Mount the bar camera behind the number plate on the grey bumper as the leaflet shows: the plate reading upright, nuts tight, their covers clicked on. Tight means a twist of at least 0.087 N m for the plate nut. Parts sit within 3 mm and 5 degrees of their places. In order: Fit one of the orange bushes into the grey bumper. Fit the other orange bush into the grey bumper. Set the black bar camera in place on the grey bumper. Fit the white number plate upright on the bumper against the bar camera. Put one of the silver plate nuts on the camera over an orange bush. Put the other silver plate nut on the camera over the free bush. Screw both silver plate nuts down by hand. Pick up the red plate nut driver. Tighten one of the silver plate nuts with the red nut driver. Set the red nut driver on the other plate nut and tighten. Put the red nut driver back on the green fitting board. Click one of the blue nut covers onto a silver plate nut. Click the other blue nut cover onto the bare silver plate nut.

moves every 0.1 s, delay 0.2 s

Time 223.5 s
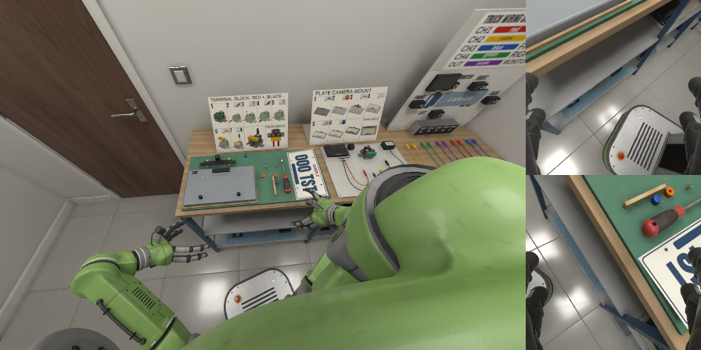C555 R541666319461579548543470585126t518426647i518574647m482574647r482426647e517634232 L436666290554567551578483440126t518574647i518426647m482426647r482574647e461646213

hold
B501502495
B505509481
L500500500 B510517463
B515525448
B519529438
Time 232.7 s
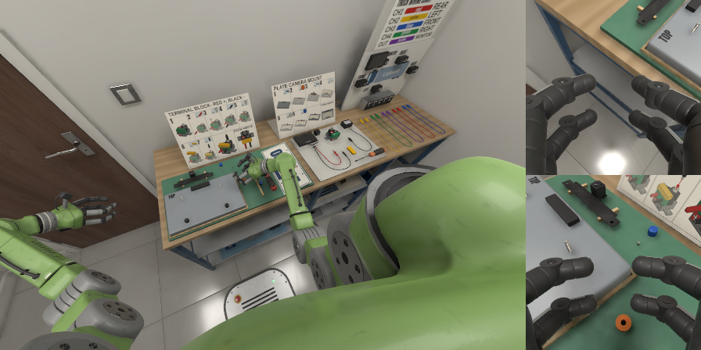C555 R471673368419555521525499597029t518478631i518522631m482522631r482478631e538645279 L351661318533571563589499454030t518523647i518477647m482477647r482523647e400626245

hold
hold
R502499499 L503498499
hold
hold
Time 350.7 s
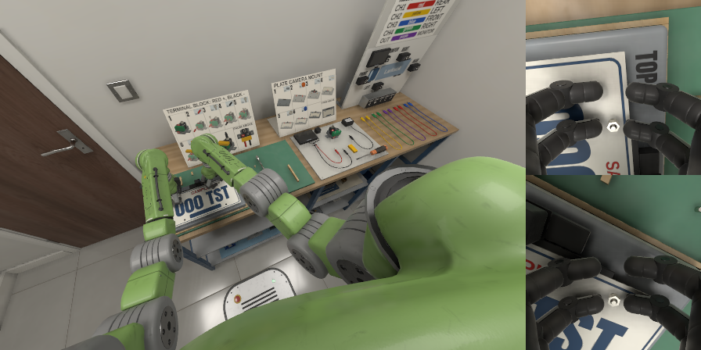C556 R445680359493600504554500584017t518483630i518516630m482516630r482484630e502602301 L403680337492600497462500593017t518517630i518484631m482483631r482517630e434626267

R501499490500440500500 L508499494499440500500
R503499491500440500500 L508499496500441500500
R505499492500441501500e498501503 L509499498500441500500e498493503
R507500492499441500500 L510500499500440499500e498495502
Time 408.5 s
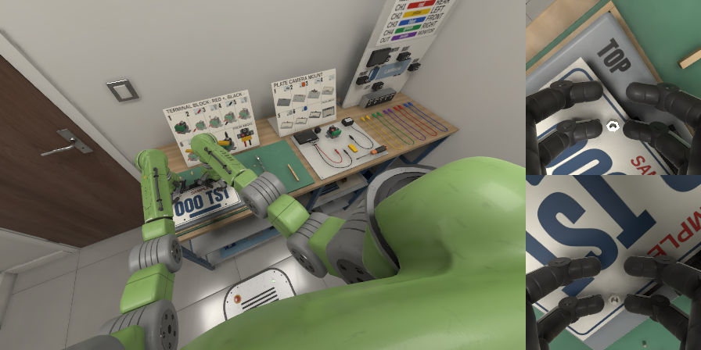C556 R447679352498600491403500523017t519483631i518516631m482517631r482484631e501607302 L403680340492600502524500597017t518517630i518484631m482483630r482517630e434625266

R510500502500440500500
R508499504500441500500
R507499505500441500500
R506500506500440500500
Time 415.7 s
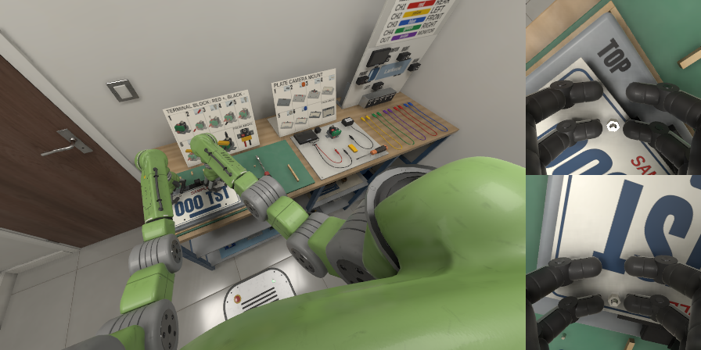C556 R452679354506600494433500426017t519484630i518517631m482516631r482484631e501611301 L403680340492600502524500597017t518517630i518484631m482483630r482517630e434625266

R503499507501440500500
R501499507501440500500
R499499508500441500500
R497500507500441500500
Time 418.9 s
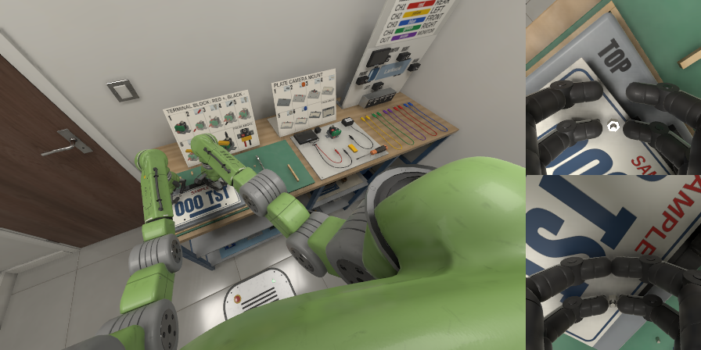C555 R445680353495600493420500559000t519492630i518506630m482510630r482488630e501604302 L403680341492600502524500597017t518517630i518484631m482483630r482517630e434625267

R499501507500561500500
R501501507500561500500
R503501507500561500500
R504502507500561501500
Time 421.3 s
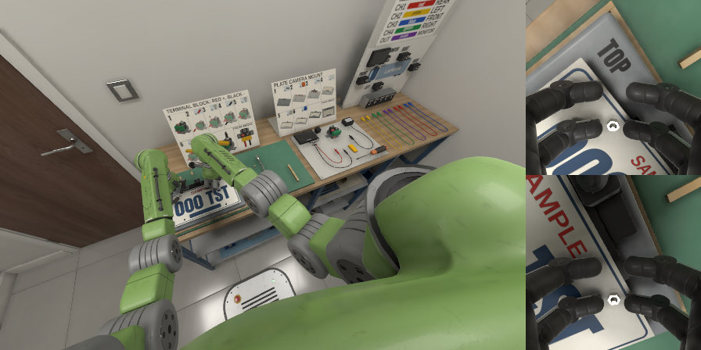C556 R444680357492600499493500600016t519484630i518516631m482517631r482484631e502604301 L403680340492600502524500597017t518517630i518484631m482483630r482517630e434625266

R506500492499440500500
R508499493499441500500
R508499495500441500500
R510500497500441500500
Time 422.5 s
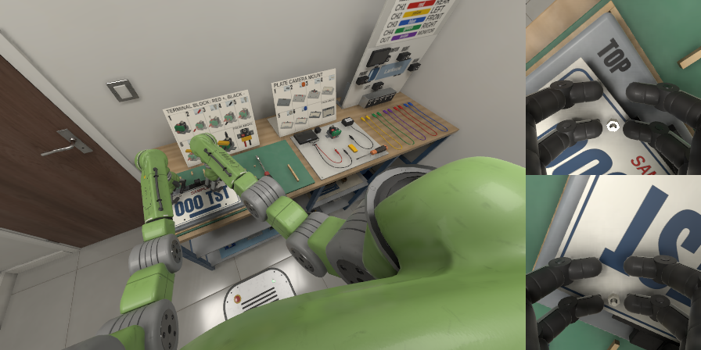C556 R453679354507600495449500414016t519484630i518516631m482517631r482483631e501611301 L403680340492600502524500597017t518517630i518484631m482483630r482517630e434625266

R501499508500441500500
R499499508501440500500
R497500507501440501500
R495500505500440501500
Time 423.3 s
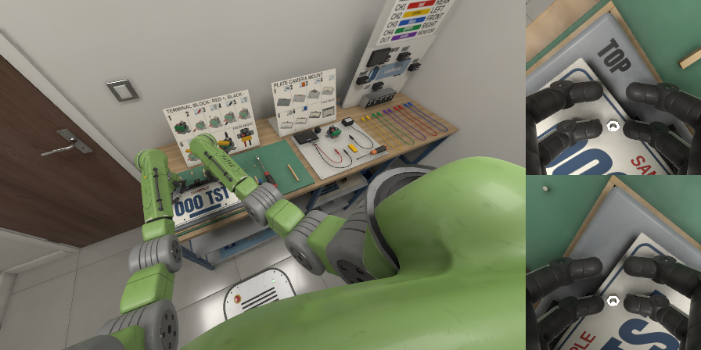C556 R451680361504600507590499456013t519485630i518515631m482515631r482485630e502619301 L403680340492600502524500597017t518517630i518484631m482483630r482517630e434625266

R501502499t500503500i500495499m500501500r500502500
Rt500503500i500495500m500501500r500499500
Rt500503500i500495500r500499500
R501502499500500500500t500503500i500496500
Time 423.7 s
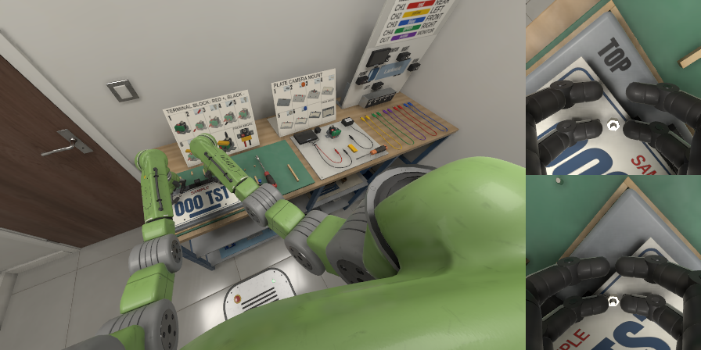C555 R450680362504600508592500461002t519490630i518509630m482514630r482488630e501619301 L403680341492600502524500597017t518517630i518484631m482483630r482517630e434625267

R502502498500504500500t500504500m500501501
R504502496500524500500t500499500m500500501r500500501
R507502494500546500500t500500499i500496498m500498500r500502500
R507502492500558500500
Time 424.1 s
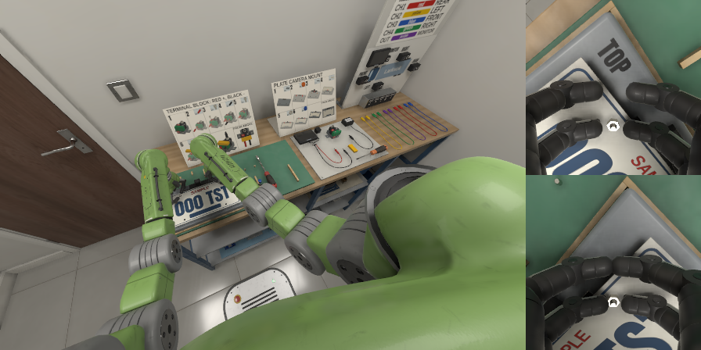C555 R450680361504600508590500457000t519493631i518506631m482514630r482488630e502619301 L403680341492600502524500597017t518517630i518484631m482483630r482517630e434625267

R507502491500561500500t500503498i500495497m500496499r500504499
R505501490500561499500t500502499i500497498m500498500r500502500
R504501490499561499500m500499500
R502501490499561499500
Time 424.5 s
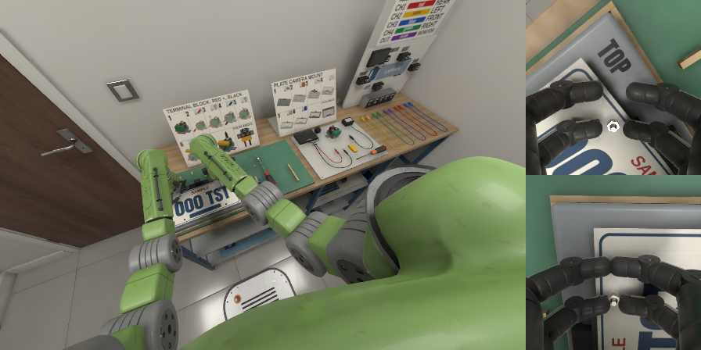C555 R453680359507600503533500406000t519492630i518505631m482512629r482489629e502617301 L403680341492600502524500597017t518517630i518484631m482483630r482517630e434625266

R501502490499561500500
R499502490500561499500
R497501490499561499500
R495501492499561500500
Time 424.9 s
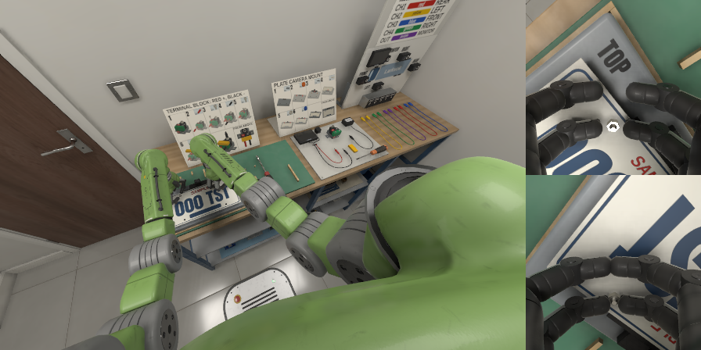C556 R452680355507600496451500413000t519492630i518505631m482512629r482489629e501612301 L403680340492600502524500597017t518517630i518484631m482483630r482517630e434625266

R493502494499561500500
R493502496499561500500
R492501497499561500500t500501499i500498498
R492501499499561500500
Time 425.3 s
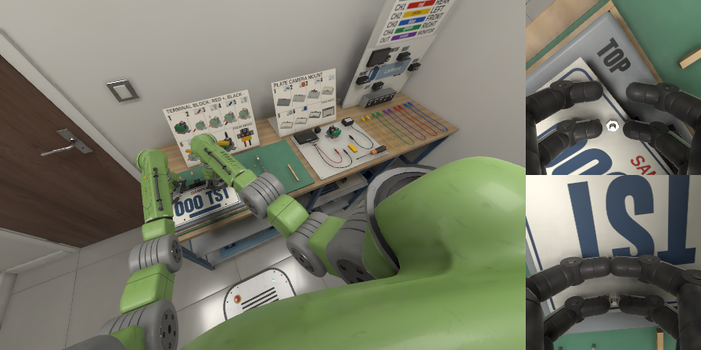C556 R449680353502600492402500479000t519492630i518505631m482512629r482489629e501608302 L403680340492600502524500597017t518517630i518484631m482483630r482517630e434625266

R492501501499561500500
R493502503500561500500
R494502504500561500500
R495502505500561500500
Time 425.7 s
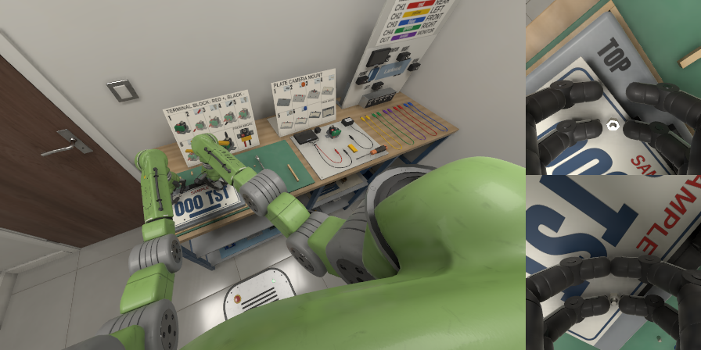C555 R446680354495600493420500560000t519492630i518505630m482512629r482489629e501604302 L403680341492600502524500597017t518517630i518484631m482483630r482517630e434625266

R497501507499561500500
R500501508500561501500
R502502508500561501500
R503502507500561500500
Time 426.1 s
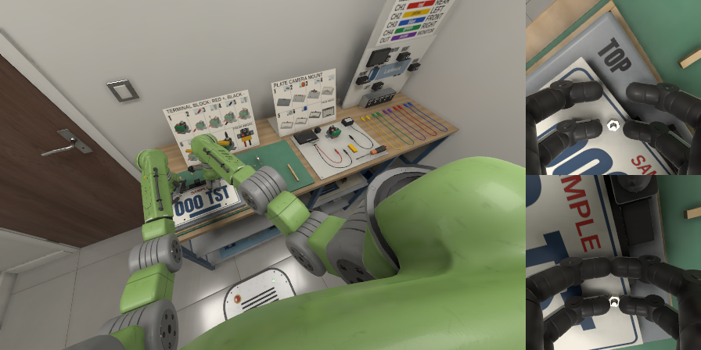C555 R444680357492600499492501600000t519492630i518505630m482512629r482489629e501601302 L403680341492600502524500597017t518517630i518484631m482483630r482517630e434625267

R505502507500561500500
R507502506500561500500
R508502505500557500500
R506502502501537500500
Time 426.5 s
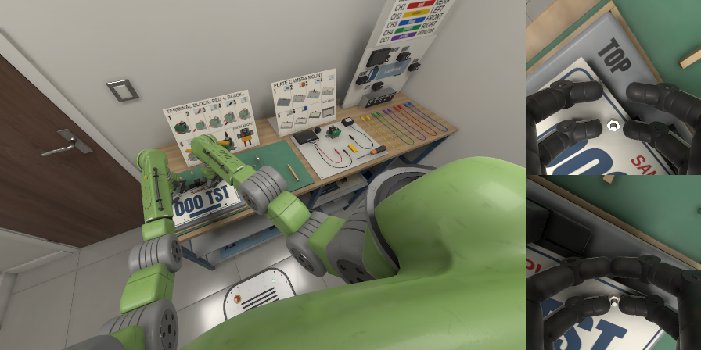C555 R445680360494600505569500572000t519492630i518505630m482512629r482489629e501601302 L403680341492600502524500597017t518517630i518484631m482483630r482517630e434625267

R504501500501516500500
R502500499t500499500i500501500m500500501r500500501
R502498499t500494500i500507500m500503501r500497501
Rt500492500i500511500m500504501r500495501e502525499
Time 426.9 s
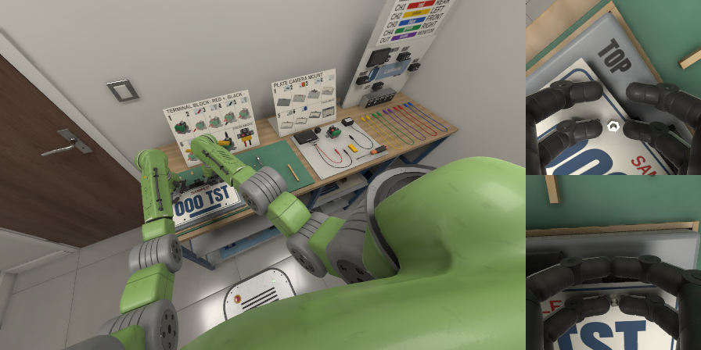C555 R447680361497600508593500537000t519492630i518505630m482512629r482489629e501601302 L403680341492600502524500597017t518517630i518484631m482483630r482517630e434625267

Rm500504501r500495501e501525499
R501499499e501525500
R500499499500497500500
R498499497500477500500r500498500
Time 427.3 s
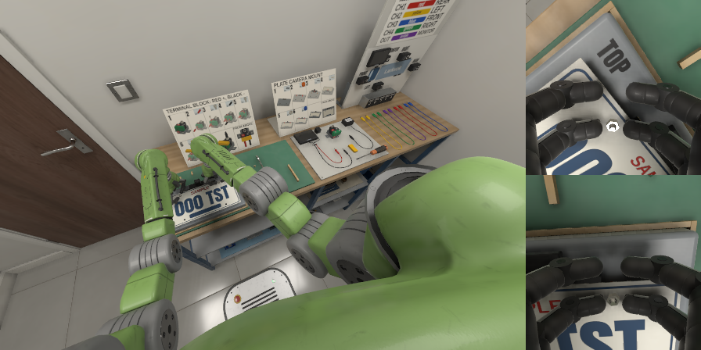C556 R447680361497600508593500536014t519484630i518515630m482515630r482485630e501601301 L403680340492600502524500597017t518517630i518484631m482483630r482517630e434625266

R495499495500455500500
R495499493500443500500
R496499492500440500500r500501500
R498499491500440501500r500501500
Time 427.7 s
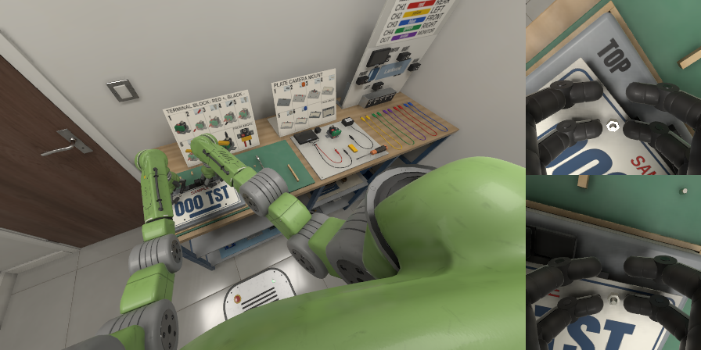C556 R445680360494600506571500571016t519484630i518516630m482516631r482483630e501602301 L403680340492600502524500597017t518517630i518484631m482483630r482517630e434625266

R499499491500440501500
R501499490500441500500
R503500490500441500500
R505500491499440500500
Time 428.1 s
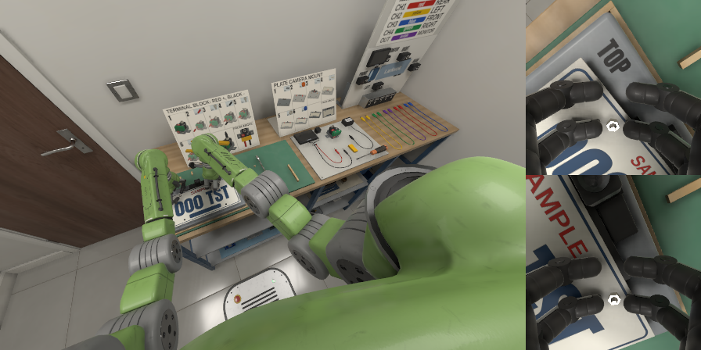C556 R444679357491600499493500600016t519484630i518516630m482516631r482484630e502604301 L403680340492600502524500597017t518517630i518484631m482483630r482517630e434625266

R506500492499440500500
R507499494500440500500
R509499495500441500500
R510499497500441500500
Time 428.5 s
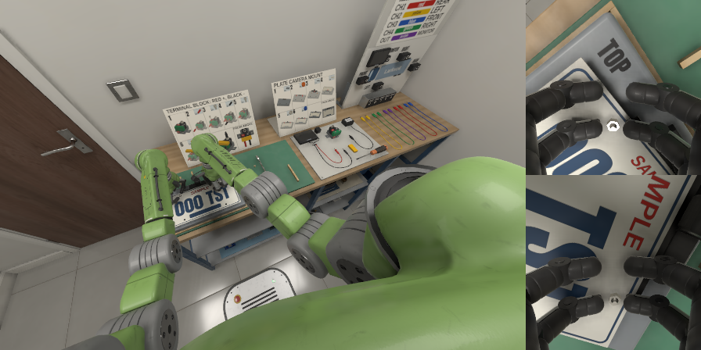C556 R446680353495600493421500561016t519484630i518516630m482516630r482484630e502606301 L403680340492600502524500597017t518517630i518484631m482483630r482517630e434625266

R510499498500441500500
R509500500500440500500
R509500501500440500500
R508499504500440500500
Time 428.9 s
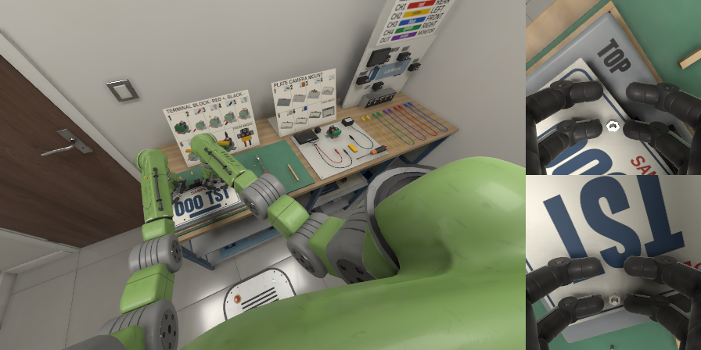C556 R449679352502600492402500481016t519484630i518516630m482516631r482484630e501608301 L403680340492600502524500597017t518517630i518484631m482483630r482517630e434625266

R508499505500441500500
R506499507500441500500
R504500507500440500500
R502499508500440500500
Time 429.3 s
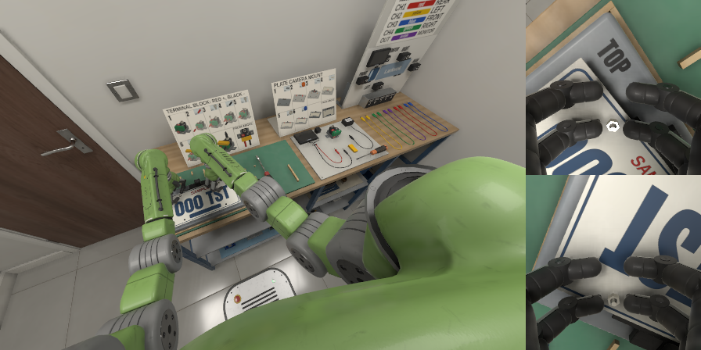C556 R453679354507600495449500414016t519484630i518516630m482516631r482484630e501612301 L403680340492600502524500597017t518517630i518484631m482483630r482517630e434625266

R501499508500441500500
R499499508501441500500
R497500507501440501500
R495500505500440501500
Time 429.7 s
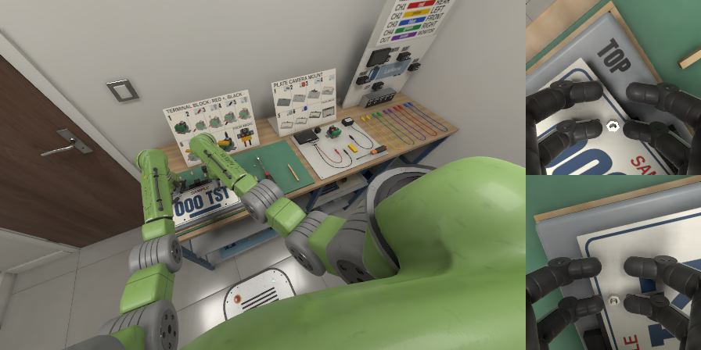C556 R453680358509600502531499405016t519484630i518516630m482516631r482484630e501615301 L403680340492600502524500597017t518517630i518484631m482483630r482517630e434625266

R495500504500444500500t500502500i500498500m500497500r500502500
R497501502501464500500t500505500i500495500m500495500r500505500
R499503500501486500500
Rt500504500i500495500m500500501r500505500
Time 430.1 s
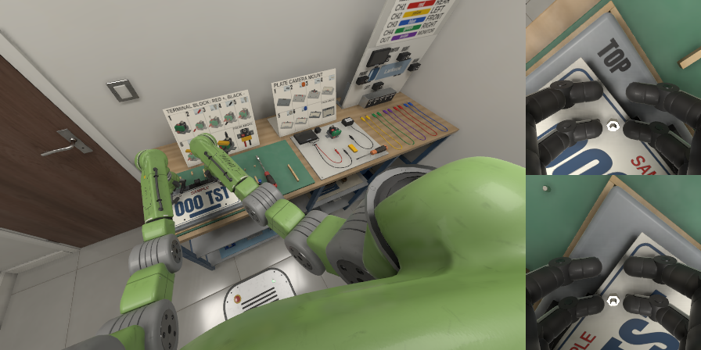C556 R451680361504600507590499456015t519485630i518515630m482515630r482484630e502619301 L403680340492600502524500597017t518517630i518484631m482483630r482517630e434625266

R501503499500500500500t500503500i500495500m500501500r500501500
Rt500503500i500495500r500499500
Rt500503500i500495500
Rt500503500i500495500m500501501r500499501
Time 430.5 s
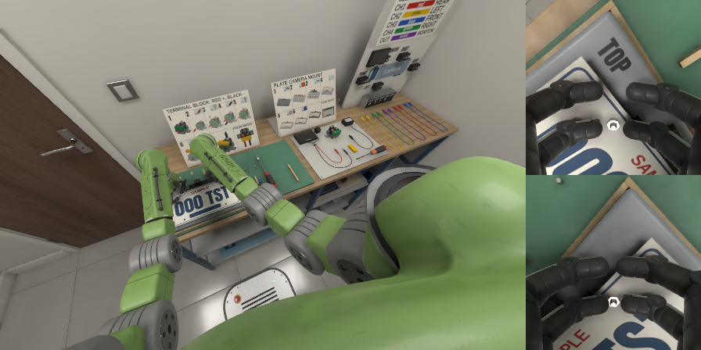C555 R450680362503600508592500461003t519490630i518509630m482514630r482488630e501619301 L403680341492600502524500597017t518517630i518484631m482483630r482517630e434625267

Rt500504500i500497500
R502502498500504500500t500504500
R504502496500524500500t500500499i500498498m500499500r500501500
R507502494500546500500t500500498i500496497m500498500r500502500
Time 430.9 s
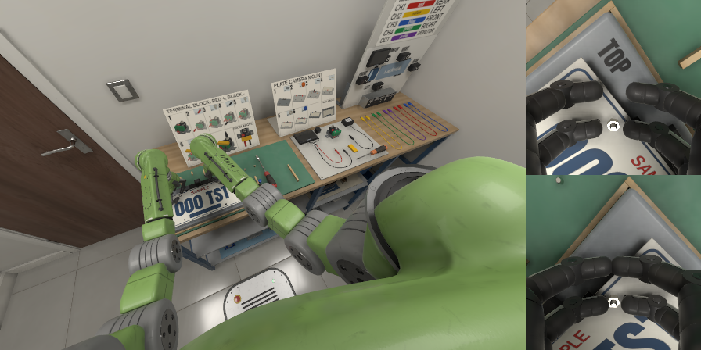C555 R450680362504600508592500461000t519493631i518506631m482514629r482488629e502619301 L403680341492600502524500597017t518517630i518484631m482483630r482517630e434625267

R507502492500558500500t500501498i500495497m500497500r500503500
R507502491500561499500r500502500
R506501490500561499500
R504501490500561499500
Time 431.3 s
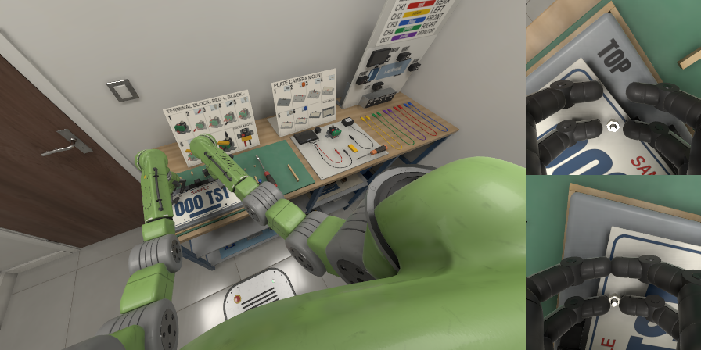C555 R452680359507600504552500415000t519492630i518505630m482512629r482489629e502617301 L403680341492600502524500597017t518517630i518484631m482483630r482517630e434625266

R502502490499561500500
R500502489499561500500
R498502490499561499500
R496502491499561499500
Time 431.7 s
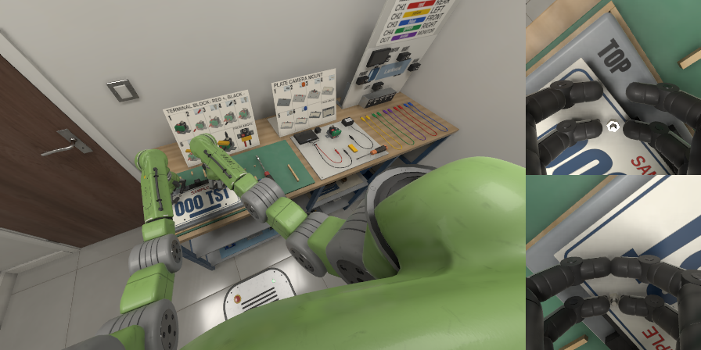C555 R453680356507600497471500404000t519492630i518505630m482512629r482489629e501613301 L403680341492600502524500597017t518517630i518484631m482483630r482517630e434625266

R495502493499561499500
R494502494499561500500t500501499
R493502495499561500500
R493502497499561500500i500497498
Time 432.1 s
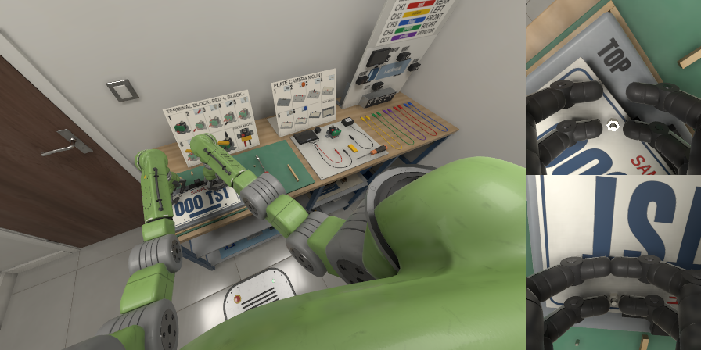C555 R450680353503600492409500459000t519492630i518505630m482512629r482489629e501609302 L403680341492600502524500597017t518517630i518484631m482483630r482517630e434625266

R492502499499561499500i500498499
R493502501499561500500
R493502503500561500500
R495502504500561500500
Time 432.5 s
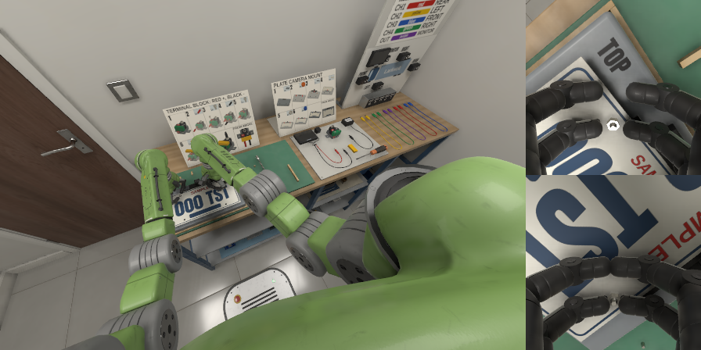C555 R446680353497600492409500541000t519492630i518505630m482512629r482489629e501605302 L403680341492600502524500597017t518517630i518484631m482483630r482517630e434625267

R496502505499561500500
R497502507499561500500
R500502508500561500500
R502502508500561500500
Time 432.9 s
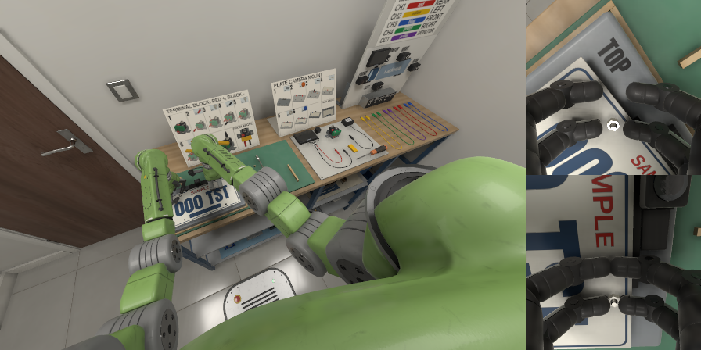C555 R444680356492600497470501596000t519492630i518505630m482512629r482489629e501602302 L403680341492600502524500597017t518517630i518484631m482483630r482517630e434625267

R504502507500561501500
R505502507500561500500
R507502506501561500500
R508502504501557500500
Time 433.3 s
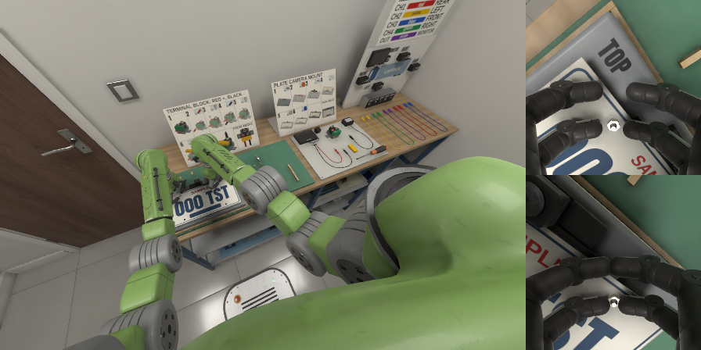C555 R445680360493600504552501585000t519492630i518505630m482511629r482489629e501601302 L403680341492600502524500597017t518517630i518484631m482483630r482517630e434625267

R507502501500538500500
R504502500500516500500
R502500499500504500500t500499500i500502500m500501501r500500501
R502498499t500494500i500508500m500503501r500497501
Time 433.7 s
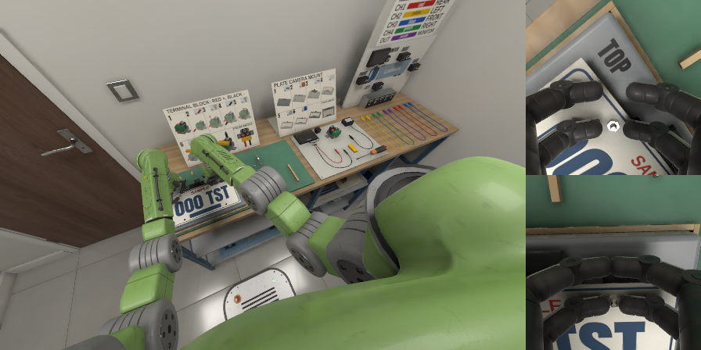C555 R447680361497600507593500537000t519492630i518505630m482512629r482489629e501601302 L403680341492600502524500597017t518517630i518484631m482483630r482517630e434625267

R502498499t500491501i500512500m500504501r500495501
R501498499m500504501r500495501
hold
R500498498500497500500
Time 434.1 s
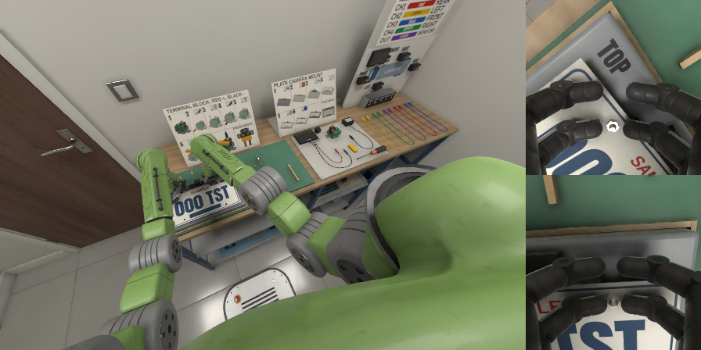C556 R447680361497600507593500536012t519485631i518513630m482515630r482486630e501601301 L403680340492600502524500597017t518517630i518484631m482483630r482517630e434625266

R498499497500478500500t500500499
R496499496500458500500
R496500494500447500500t500501500
R496500492500445501500i500499500
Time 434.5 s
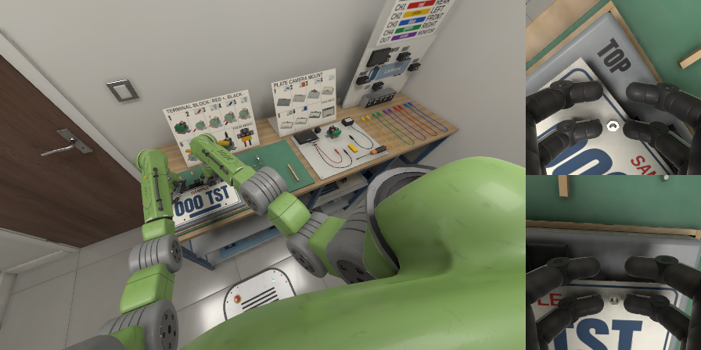C556 R446679361496600507584500554018t519483630i518517630m482516630r482483630e501601301 L403680340492600502524500597017t518517630i518484631m482483630r482517630e434625266

R497500492500444501500
R499499491500444501500
R501499491500445500500
R502499491500445500500
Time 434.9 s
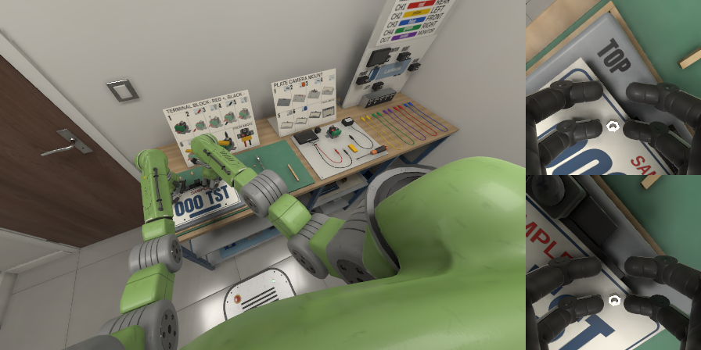C556 R444680358492600502522500598017t519484631i518516630m482516630r482483630e502603301 L403680340492600502524500597017t518517630i518484631m482483630r482517630e434625266

R503499492500444500500
R505499492500444501500
R507500493499445500500
R507500494499448500500t500503500i500498500m500498500r500503500
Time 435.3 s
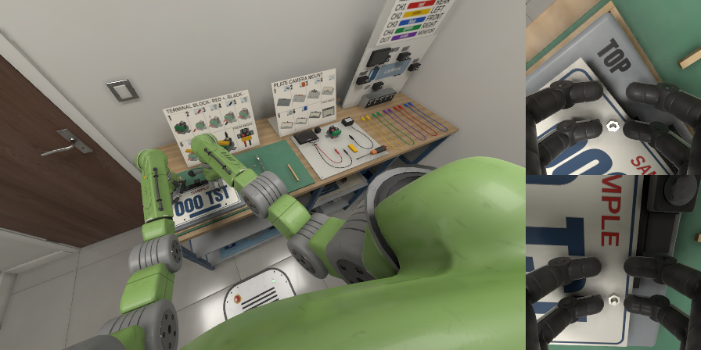C556 R445680354493600495446500584016t519484631i518516630m482516630r482483630e502605301 L403680340492600502524500597017t518517630i518484631m482483630r482517630e434625266

R504501496500466500500t500505500i500495500m500495500r500505500
R503503498
R502503498500498500500t500504500i500495500m500495500r500505500
Rt500503500i500495500m500496501r500504501
